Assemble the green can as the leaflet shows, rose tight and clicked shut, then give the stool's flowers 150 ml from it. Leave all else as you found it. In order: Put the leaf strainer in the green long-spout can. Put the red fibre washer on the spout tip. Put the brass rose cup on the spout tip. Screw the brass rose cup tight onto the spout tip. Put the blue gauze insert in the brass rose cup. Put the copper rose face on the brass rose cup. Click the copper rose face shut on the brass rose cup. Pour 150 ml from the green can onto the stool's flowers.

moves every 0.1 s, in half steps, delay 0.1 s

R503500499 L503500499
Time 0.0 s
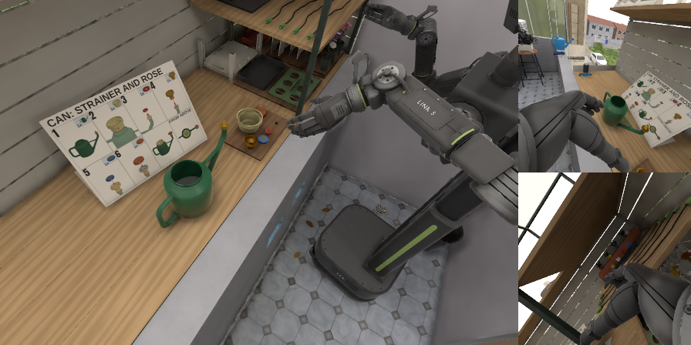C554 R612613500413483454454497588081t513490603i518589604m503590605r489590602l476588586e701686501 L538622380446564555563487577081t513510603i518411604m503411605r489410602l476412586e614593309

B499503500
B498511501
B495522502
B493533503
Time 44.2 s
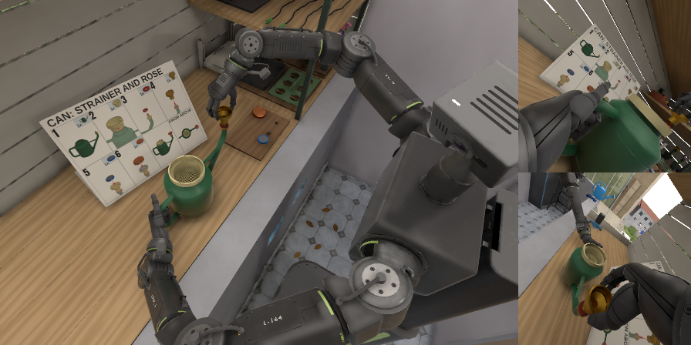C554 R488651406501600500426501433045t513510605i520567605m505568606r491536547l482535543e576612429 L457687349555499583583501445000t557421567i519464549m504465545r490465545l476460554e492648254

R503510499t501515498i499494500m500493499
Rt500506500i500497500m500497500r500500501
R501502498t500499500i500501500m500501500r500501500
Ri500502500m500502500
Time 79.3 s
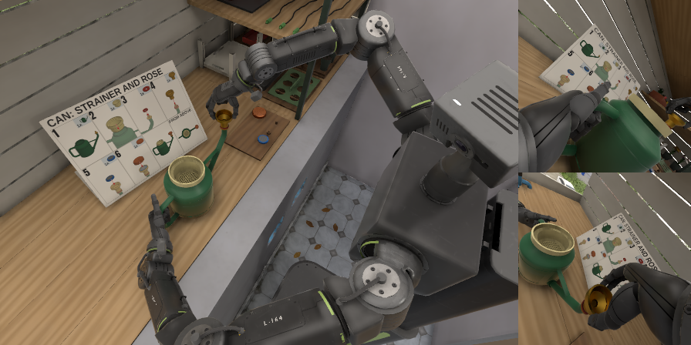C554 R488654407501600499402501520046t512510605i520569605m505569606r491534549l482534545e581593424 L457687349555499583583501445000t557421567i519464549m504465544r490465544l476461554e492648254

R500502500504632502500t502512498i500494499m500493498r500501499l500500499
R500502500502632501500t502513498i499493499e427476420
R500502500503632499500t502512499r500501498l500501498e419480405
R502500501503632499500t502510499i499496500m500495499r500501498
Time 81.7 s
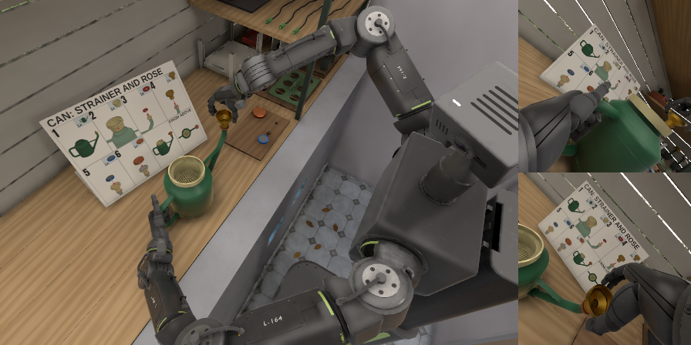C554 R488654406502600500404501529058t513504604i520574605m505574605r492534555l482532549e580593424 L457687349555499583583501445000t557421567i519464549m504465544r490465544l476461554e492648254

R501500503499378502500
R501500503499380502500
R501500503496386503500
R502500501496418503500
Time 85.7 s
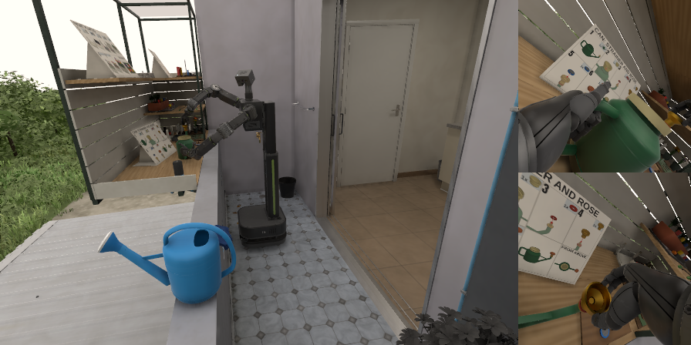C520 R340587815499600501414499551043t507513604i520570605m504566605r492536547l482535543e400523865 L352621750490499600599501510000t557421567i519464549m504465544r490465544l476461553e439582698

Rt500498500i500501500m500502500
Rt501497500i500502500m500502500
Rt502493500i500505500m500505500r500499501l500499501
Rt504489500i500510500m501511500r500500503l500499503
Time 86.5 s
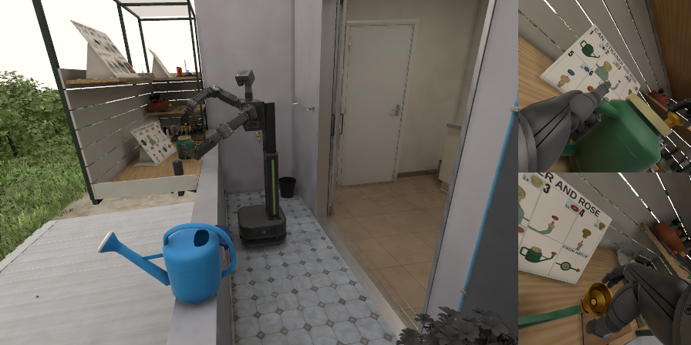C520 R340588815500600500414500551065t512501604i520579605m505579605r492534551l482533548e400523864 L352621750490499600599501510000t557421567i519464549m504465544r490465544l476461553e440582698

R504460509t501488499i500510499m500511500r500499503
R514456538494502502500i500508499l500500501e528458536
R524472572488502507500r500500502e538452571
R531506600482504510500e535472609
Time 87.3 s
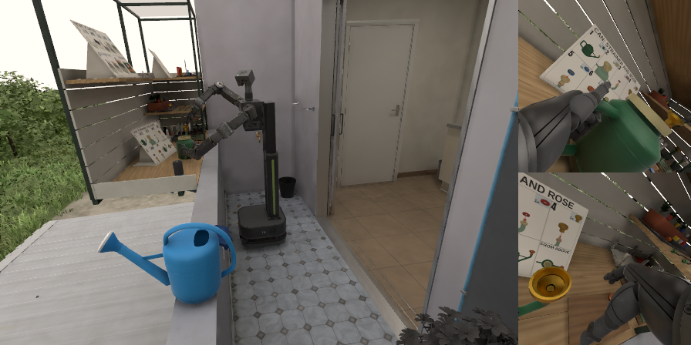C520 R347591837490599486415499553081t512489603i520588605m505590605r492534555l482533550e408520891 L352621750490499600600501510000t557421567i519464549m504465544r490465544l476461553e439582698

R529598585480502510500e509604624
R529598585481502512500e522612619
R529598585481502512500e535624615
R529598585481504512500e549632607
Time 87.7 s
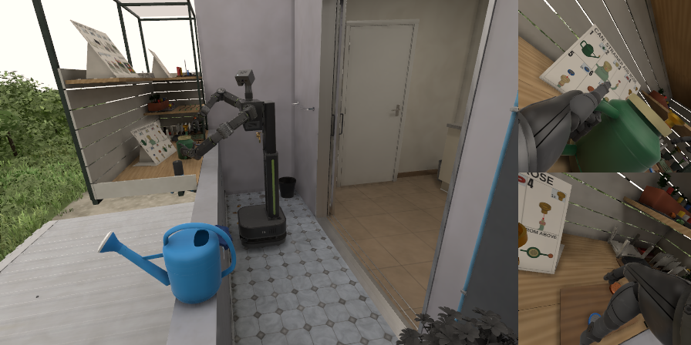C520 R351608851483595475416499554081t512489603i520588605m505590605r492534555l482533550e411539913 L352621750490499599599501510000t557421567i519464549m504465544r490465544l476461553e440582698

R529598585480504510500e565628598
R528598588481504512500e577610585
R526592582481504512500e579588569
R520564559e557556543
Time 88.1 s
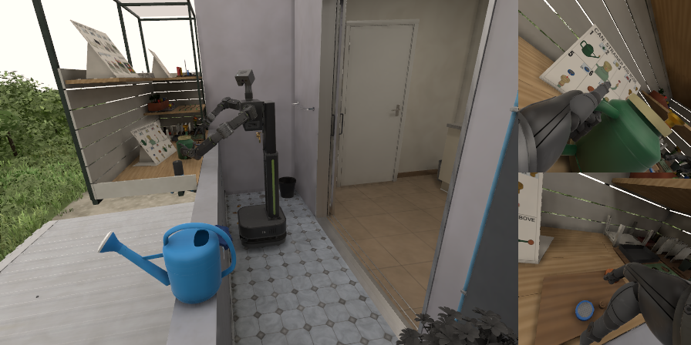C520 R356624866476591465417500556081t513489603i520588605m505590605r492534555l482533550e423559928 L352621750490499599599501510000t557421567i519464549m504465544r490465544l476461553e439582698

R512534530
hold
hold
hold
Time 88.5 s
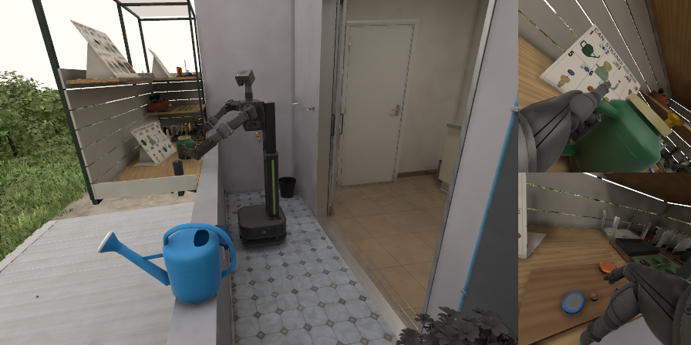C520 R357628869475589463417500556081t513489603i520588605m505590605r492534555l482533550e427562931 L352621750490499599599501510000t557421567i519464549m504465544r490465544l476461553e439582698

hold
hold
R500500500
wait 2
R500500500m500499500
Ri498502499m499487500
Ri495501499m499460488
Ri494501499m499453471
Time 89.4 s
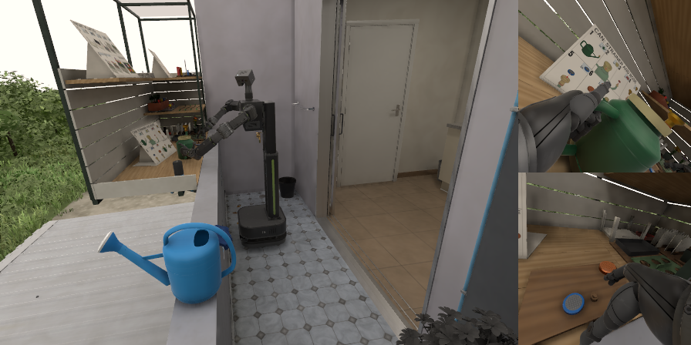C520 R357628869475589463417500556078t512489603i518587605m505573604r492534555l482533550e427562931 L352621750490499599599501510000t557421567i519464549m504465544r490465544l476461553e439582698

Ri495502499m500464460
Rm501485469
Rm501496485
Rm501499495
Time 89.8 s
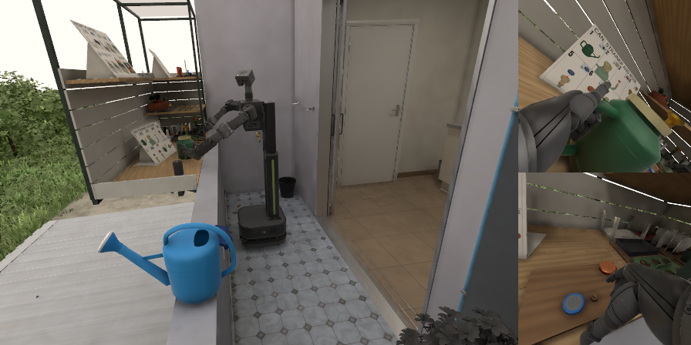C520 R357628869475589463417500556061t512489603i513588604m505537564r492534555l482533550e427562931 L352621750490499599599501510000t557421567i519464549m504465544r490465544l476461553e439582698

hold
R498506494t500510501i500495501
R491514484t500516501i500489501
R485520474t500514501i500489501
R481524469t500505500i500494500
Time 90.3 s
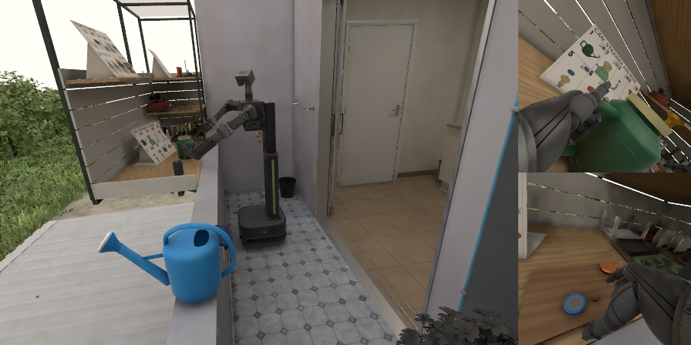C520 R356630868475589463417500556045t513501604i513580605m506537563r492534555l482533550e424563929 L352621750490499599599501510000t557421567i519464549m504465544r490465544l476461553e439582698

R479524470t500503500i500495500
R481524469t500506500i500495500m500500499
R481524471t500502500i500498500m499500500
R483526475i500499500
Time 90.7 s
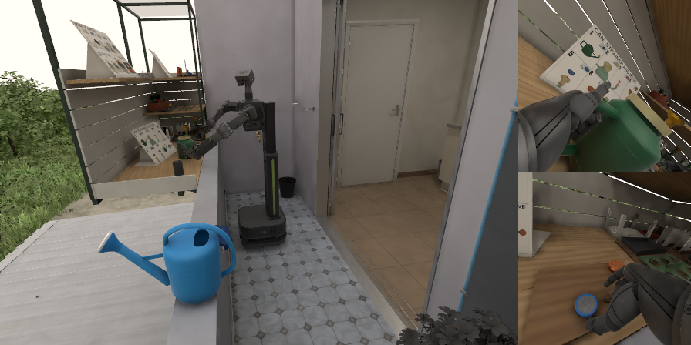C520 R352634862475589463417500556036t513507604i513573605m506537562r492534555l482533550e417564924 L352621750490499599599501510000t557421567i519464549m504465544r490465544l476461553e440582698

R487528479t500498500
R493532488e482512484
R498528496m501500500e489508489
R502520499e492504492
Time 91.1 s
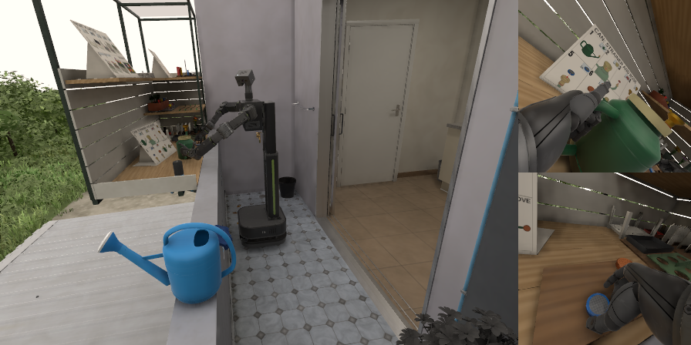C520 R350639859475589463417500556037t513506605i513573605m505537562r492534555l482533550e413566920 L352621750490499599599501510000t557421567i519464549m504465544r490465544l476461553e439582698

R503512501
hold
hold
Rt500502500i500497500
Rt500508500i500491500
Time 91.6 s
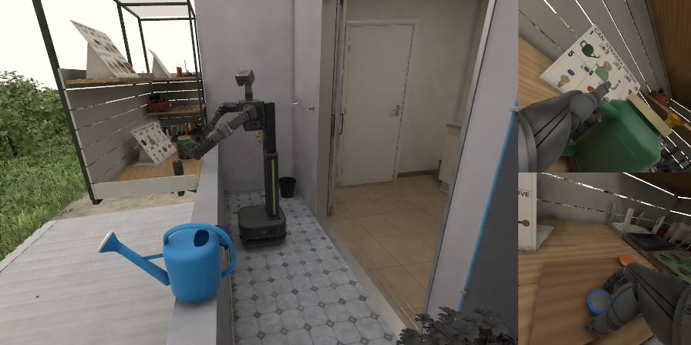C520 R350641859475589462417500556037t513506605i513573605m506537562r492534555l482533550e413566920 L352621750490499600599501510000t557421567i519464549m504465544r490465544l476461553e439582698

Rt500502500i500497500
Rt500507500i500494500m500500498r500500498l500500499
Rt499507500i500495500m500500497l500500498
Rr500500497
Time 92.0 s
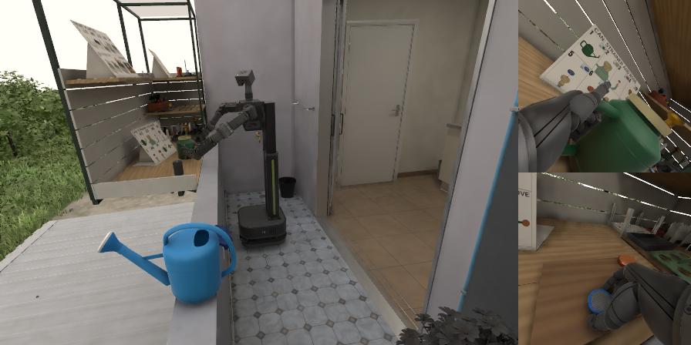C520 R350641859475589462417500556028t514511605i513565605m506537561r492534554l482533549e413566920 L352621750490499600599501510000t557421567i519464549m504465544r490465544l476461553e439582698

Rt499507499i500495499m500500497l501500498
Rt499507499i500495499m500500497r500500498l501500498
Ri500494499r500500498
Rt499505500i500496500m500500498r500501498
Rm500500499l500501499
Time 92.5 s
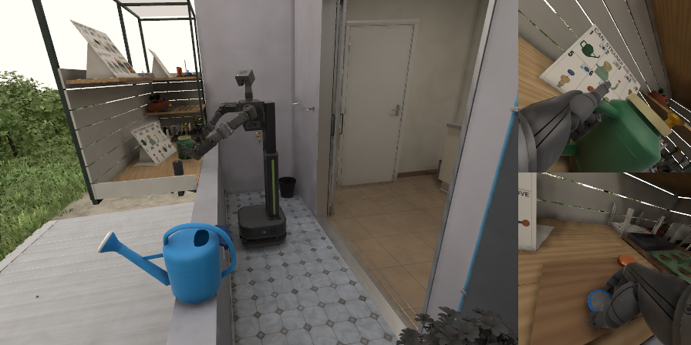C520 R350641859475589463417500556025t513513605i512564605m506537557r492534551l483533546e413566920 L352621750490499600599501510000t557421567i519464549m504465544r490465544l476461553e439582698

hold
R500500500
R500492500t499506499i501495499
R502476499t499507499i501493499
R501450491t500506499i501495499
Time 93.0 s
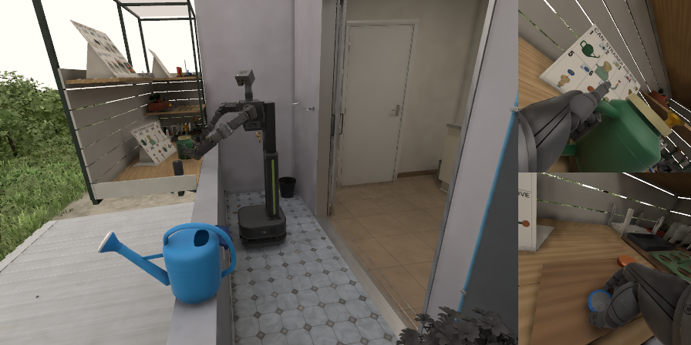C520 R350639859475589463417500556025t513513605i513564605m506537556r492534550l482534546e413566920 L352621750490499599599501510000t557421567i519464549m504465544r490465544l476461553e439582698

R500426478500498500500
R499406461500496500500m500500501e496458495
R498392449498494501500e488448488 Le496492500
R497384441500492500500e486442482
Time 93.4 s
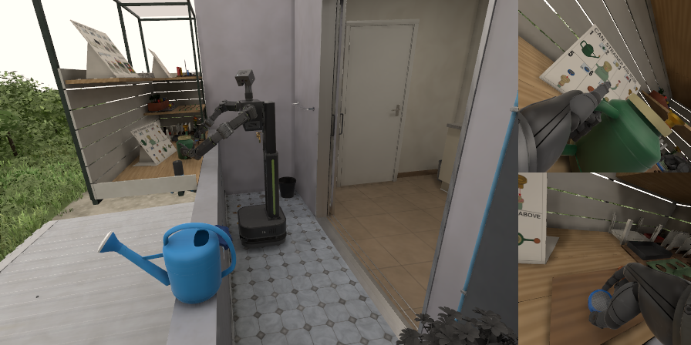C520 R349624853475589462416500555025t512514604i513564605m506537557r492534550l482534546e413560920 L352621750490499599599501510000t557421567i519464549m504465544r490465544l476461553e439582698

R496382439500492500500e484440477
R497384436500492500500
R497382436500492500500
R496382439
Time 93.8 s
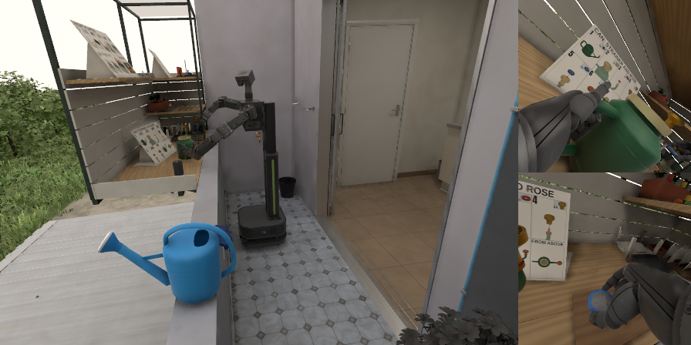C520 R348604842477589461414500551025t512514604i513564605m506537557r492534550l482534546e410550915 L352621750490499599599501510000t557421567i519464549m504465544r490465544l476461553e439582698

R496382439500494500500t502505500r500500501e484442461
R496382439500492500500e490426454
R497388441e495420452
R500422459500494500500t500507499i500494500e499442466
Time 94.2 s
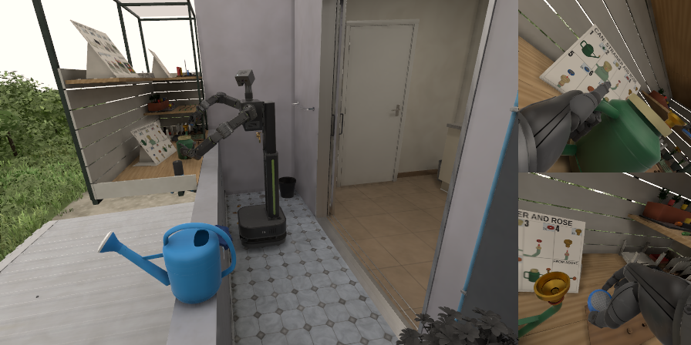C520 R347583832479589460412500547025t514513605i513564605m506537557r492534551l482534546e407538907 L352621750490499599599501510000t557421567i519464549m504465544r490465544l476461553e439581698

R500460478t500506499i500495500
Ri500494500r499500499
R501500502498500501500t500505499
hold
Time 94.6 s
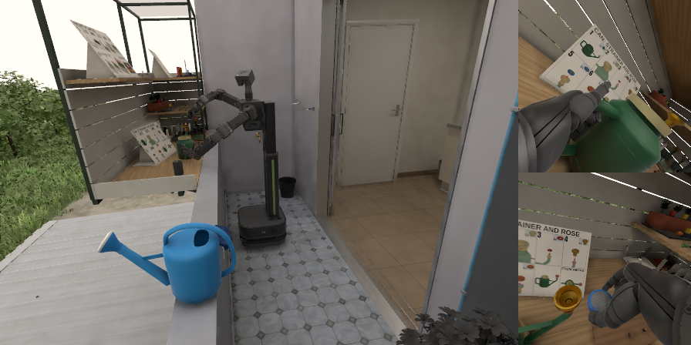C520 R347578829479589460411500546025t514514604i512564606m506537557r491534550l482534546e407534905 L352621750490499600599501510000t557421567i519464549m504465544r490465544l476461553e439581698

hold
R490506480i501495499
R479512461
R470516445
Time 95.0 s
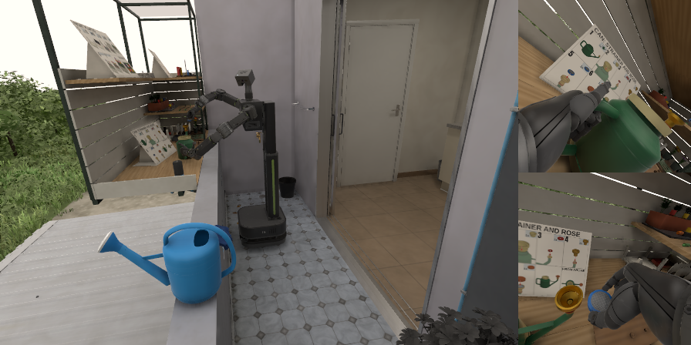C520 R346579826479589459411500546025t514513604i513564605m506537557r491534550l482534546e405534903 L352621750490499600599501510000t557421567i519464549m504465544r490465544l476461553e439581698

R470518443
R475516450
R478514459
R486512471e486500467
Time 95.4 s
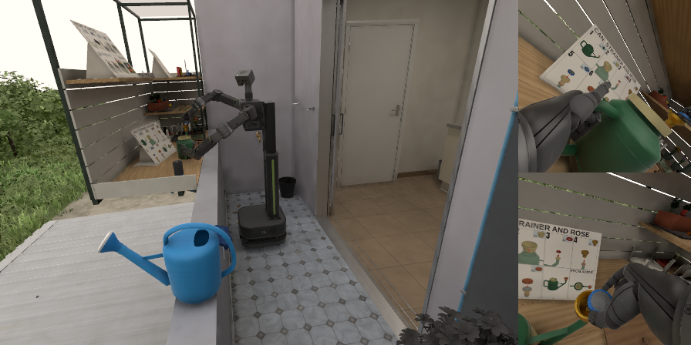C520 R341582817479589460411500546025t514513604i513564605m506537557r491534550l482534546e400535893 L352621750490499599599501510000t557421567i519464549m504465544r490465544l476461553e439581698

R491514484
R497516493
R501518497
R501514502
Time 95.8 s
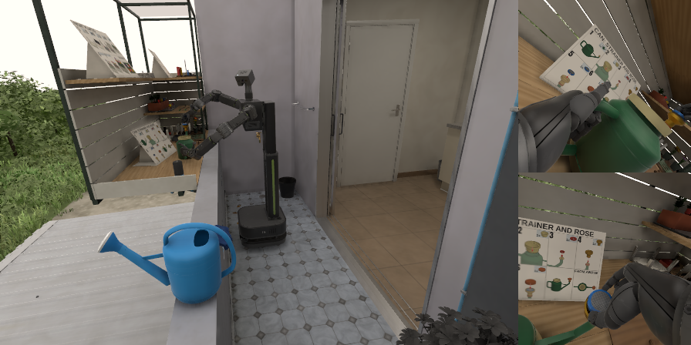C520 R339584814479589459411500546025t514513604i513564605m506537557r491534550l482534546e399536891 L352621750490499599599501510000t557421567i519464549m504465544r490465544l476461553e439581698

R499508503
R500504500
hold
R504502498
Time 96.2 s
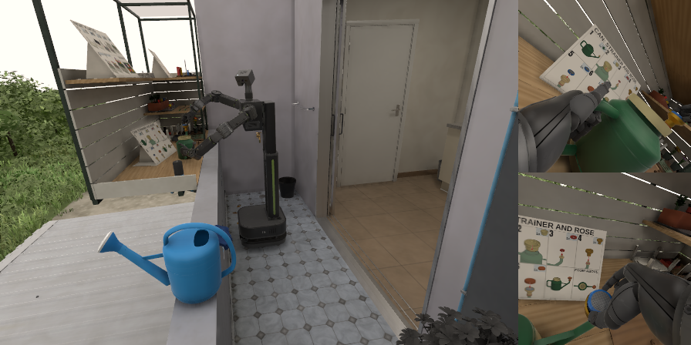C520 R339585814479589459411500546025t514513604i513564605m506537557r491534550l482534546e399536891 L352621750490499599599501510000t557421567i519464549m504465544r490465544l476461553e439581698

R504502500
R503502503
hold
hold
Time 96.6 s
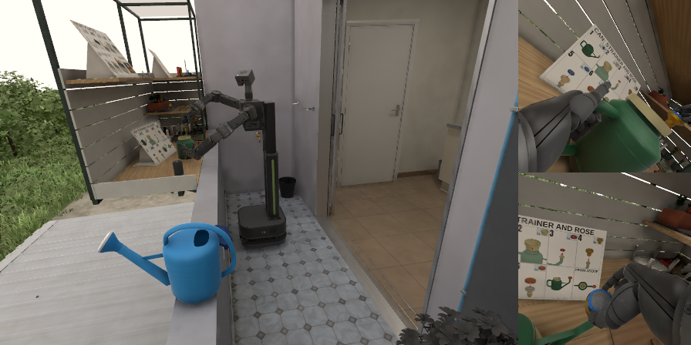C520 R340585814479589459411500546025t514514604i513564605m506537557r491534550l482534546e399536891 L352621750490499599599501510000t557421567i519464549m504465544r490465544l476461553e439581698

Rt499504500i500496500
Rt500501500i500499500
Rt500499500i500501500
Rt500499500i500501500
Rt500498500i500502500
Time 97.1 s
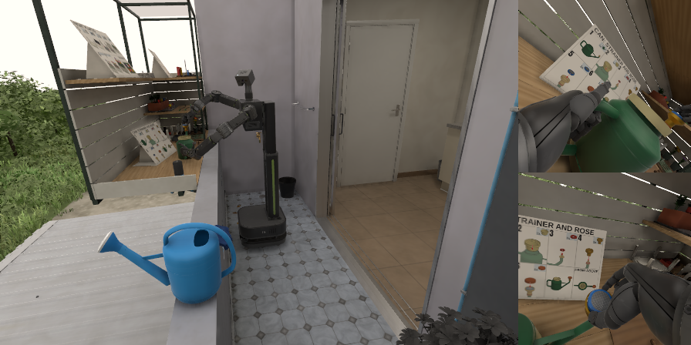C520 R340586815479589459411500546026t514512604i513565605m506537557r491534550l482534546e399536891 L352621750490499600599501510000t557421567i519464549m504465544r490465544l476461553e439581698

Rt500497500i500503500
Ri500503500
hold
Rm500500502r500500502l500500501
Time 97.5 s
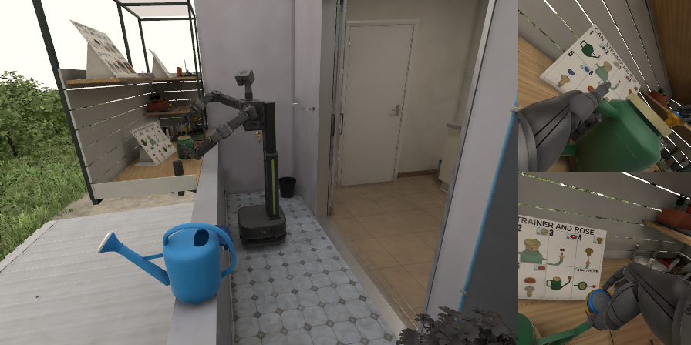C520 R340586815479589459411500546030t513510604i513568605m506537557r491534550l482534546e399537891 L352621750490499599599501510000t557421567i519464549m504465544r490465544l476461553e439581698

Ri500501500m500500504r500499502
Rt499499500r500499503l500500501
Rm500500503l500500501
Rr500500502l500500501
Rl500500501
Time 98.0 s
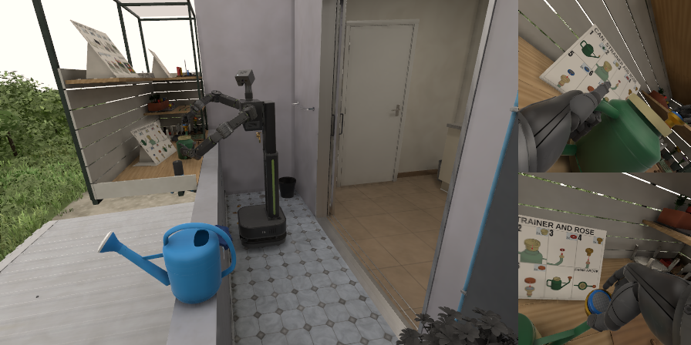C520 R340586815479589459411500546032t513509604i513569605m506537562r491533554l482534548e399537891 L352621750490499599599501510000t557421567i519464549m504465544r490465544l476461553e439581698

Rr500500502l500500501
Rl500500501
Rl500500501
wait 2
Rt500505500i500495500l501499502
hold
Rt500505500i500495500l501499501
hold
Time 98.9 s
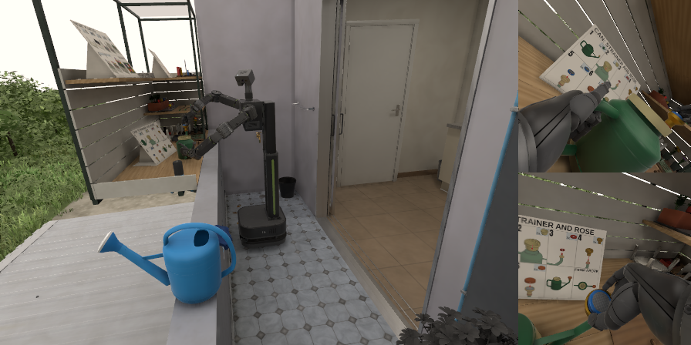C520 R340586815479589459411500546026t513512604i513566605m506537562r491533555l482533550e399536891 L352621750490499599599501510000t557421567i519464549m504465544r490465544l476461553e439581698

Rt500506499i500494499m500500498r500501498l500500498
Rm500500497r500500497
Rl500500498
Rt500505500m500500497r500500498l500500498
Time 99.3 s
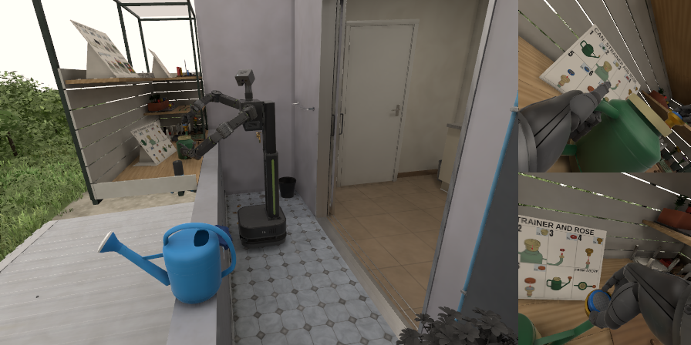C520 R340585815479589459411500546023t513514604i513563605m506537560r491533553l482533548e399536891 L352621750490499600599501510000t557421567i519464549m504465544r490465544l476461553e439581698

R501502502r500501498
R502502504m500500498l500501498
hold
R502502506
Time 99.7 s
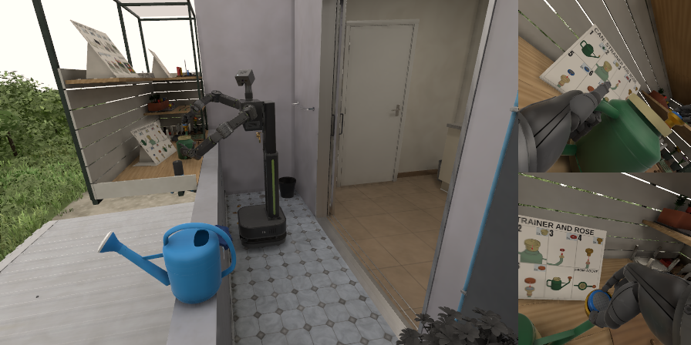C520 R340585815479589459411500546023t513514605i513563605m506537557r492534551l482534546e399537891 L352621750490499600599501510000t557421567i519464549m504465544r490465544l476461553e439581698

Rr500501499
Rt499506499i500495500m500500499
Rt499503500i500498500
Rt499500500i500501500m500500501r500499501
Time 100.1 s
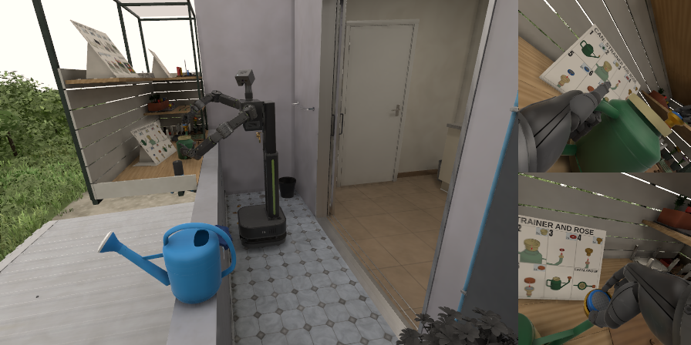C520 R340585815479589459411500546023t513514605i513563605m506537556r492535550l482534546e399537891 L352621750490499600600501510000t557421567i519464549m504465544r490465544l476461553e439581698

Rt500499500m500500501
Rt500498500i500502500
Rt500498500i500503500
Rt500497500i500505500
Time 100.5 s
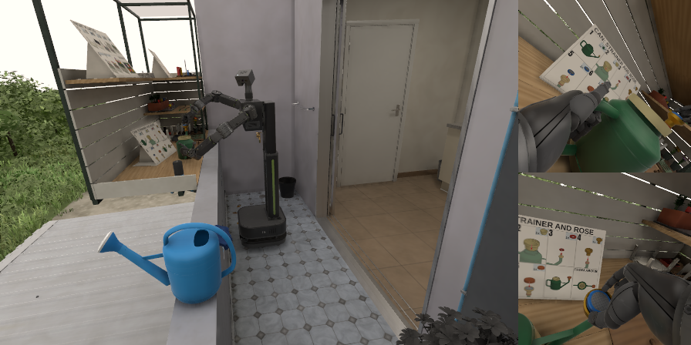C520 R340586815479589459411500546026t513512605i513563605m506537557r492534551l482534546e399537892 L352621750490499600600501510000t557421567i519464549m504465544r490465544l476461553e439581698

Rt500496500i500508500m500500502r500500501l500500501
Ri499507500m500500503r500500502
Rt499498500i499503500m500500504r500500503l500500502
Rr500500502
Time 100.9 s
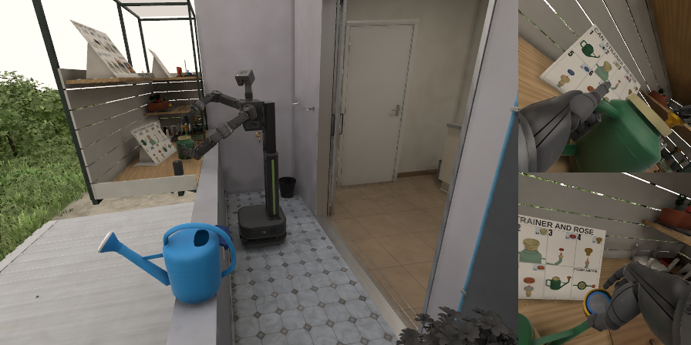C520 R340586815479589459411500546033t513509605i513571605m506537560r492534553l482534547e399537892 L352621750490499600599501510000t557421567i519464549m504465544r490465544l476461553e439581698

Rr500500502
Rm500500501l500500501
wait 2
R502476504t500494500i500505501l501499502
R501452513500504500500t500489500i500511501
R496438541501510502500t500489500l500500501e522470521
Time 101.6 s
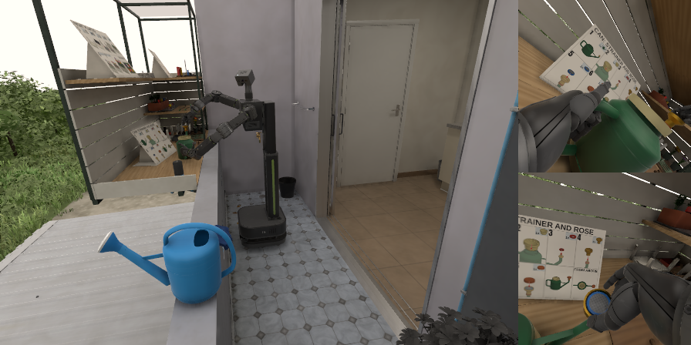C520 R340584815479589459411500546038t512505605i512574606m506537562r492534555l482533549e400535892 L352621750490499600599501510000t557421567i519464549m504465544r490465544l476461553e439581698

R492448568499516503500l500499500e534460534
R487488592499520503500e534478549
R486532601498520501500e528506556
R485564604500520500500e521530561
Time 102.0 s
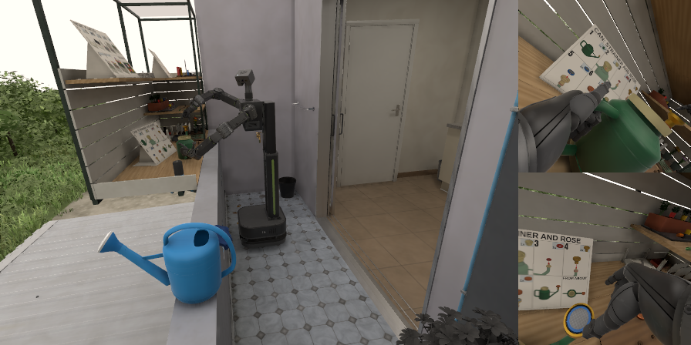C520 R338577827474588461416499554051t512496605i512582606m506537562r492534555l482532550e405532900 L352621750490499600600501510000t557421567i519464549m504465544r490465544l476461553e439581699

R485574604498518501500l500501500e518542558
R486576606498520501500e518552559
R486578606498520501500
R488578605500520500500
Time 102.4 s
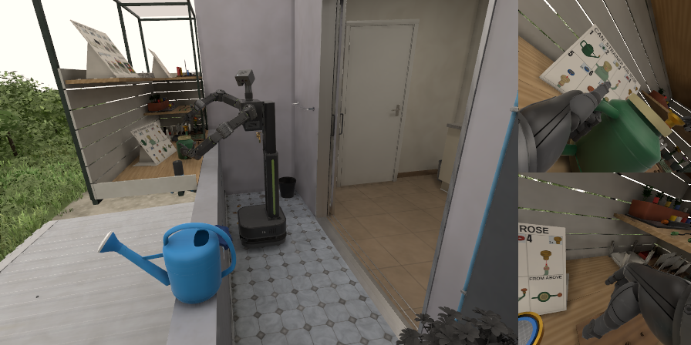C520 R335589846469588463423500564051t512496605i512582606m506537562r492534555l482533550e408540910 L352621750490499600599501510000t557421567i519464549m504465544r490465544l476461553e439581698

R487576603501520502500
R485576604501520502500
R485576604499518503500e524538537
R485576604498518501500e522536532
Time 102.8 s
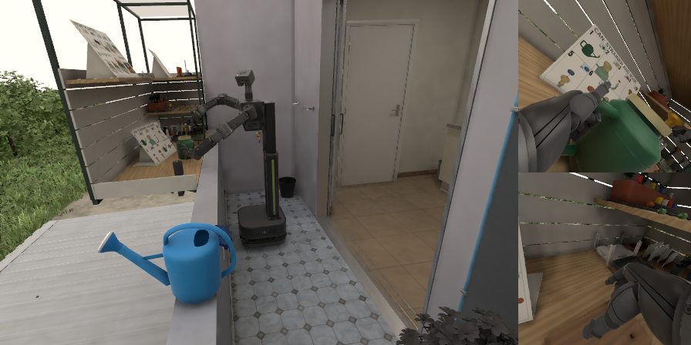C520 R332603864465588467431500572051t512496605i512582606m506537562r492534555l482533550e412548918 L352621750490499600599501510000t557421567i519464549m504465544r490465544l476461553e439581698

R487576603498520501500e521538528
R487576603499520503500
R487572599499518503500
R492550568501512502500
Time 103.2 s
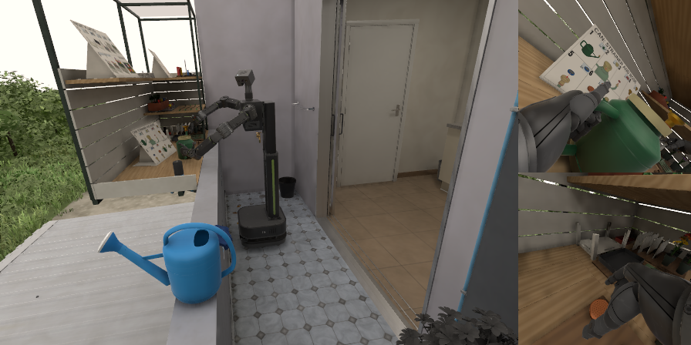C520 R329616882461587470439500580051t512496605i512582606m506537562r492534555l482533550e416555923 L352621750490499600599501510000t557421567i519464549m504465544r490465544l476461553e439581698

R498526536
hold
R501500502500502500500
hold
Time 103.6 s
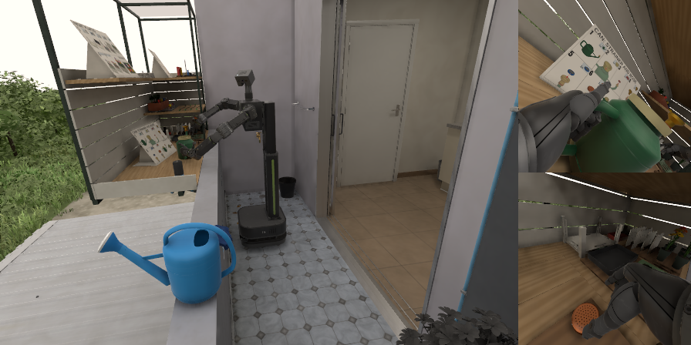C520 R328621889459587472442500582051t512496605i512582606m506537562r492534555l482533550e417557923 L352621750490499599599501510000t557421567i519464549m504465544r490465544l476461553e439581698

hold
R493526494e487516490
R486552488e478532483
R480574484e467540473
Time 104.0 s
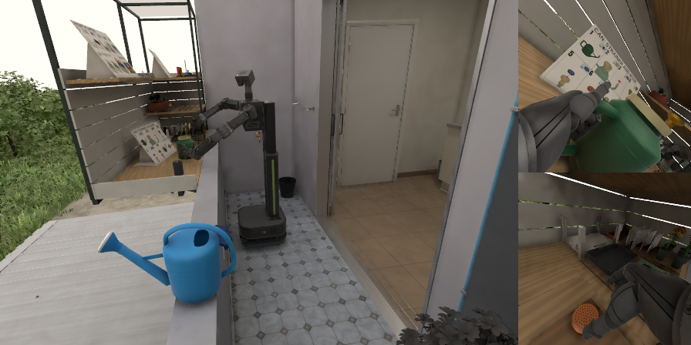C520 R327623888459587472443500582051t512496605i512582606m506537562r492534555l482533550e415559922 L352621750490499600599501510000t557421567i519464549m504465544r490465544l476461553e439582698

R480576484e467534468
R486564488
R492550492
R498538496
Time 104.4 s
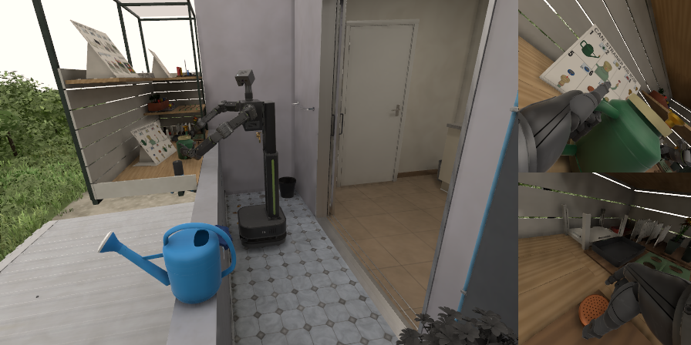C520 R324635886459587472443500582051t512496605i512582606m506537562r492534555l482533550e410564917 L352621750490499599599501510000t557421567i519464549m504465544r490465544l476461553e439581698

R502532499
R502524499
R501514502
hold
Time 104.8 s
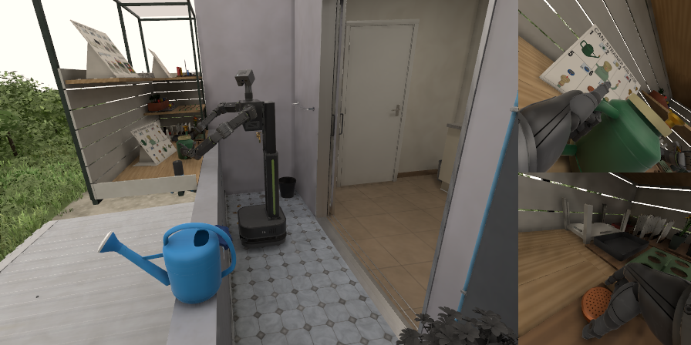C520 R324640885459587472443500582051t512496605i512582606m506537562r492534555l482533550e409567916 L352621750490499599599501510000t557421567i519464549m504465544r490465544l476461553e439581698

hold
R502500499
Rt500505500i500498500
Rt500510500i500492500
Rt500511499i500491499
Rt500503500i500492499
